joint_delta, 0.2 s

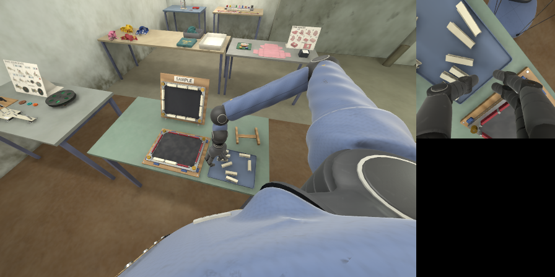R joints 81 51 -113 129 -67 -24 69, 492 -244 90, 1 3 -100, -9 100 3, 28, tips 0 -26 177, 15 24 178, -15 24 178. Torso joints 916. Base. Camera 125 -38 873, 56 -23 -80, -39 -92 0

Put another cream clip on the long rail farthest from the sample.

R493578498515510495530501t500500500i500500500m500500500 B500500500
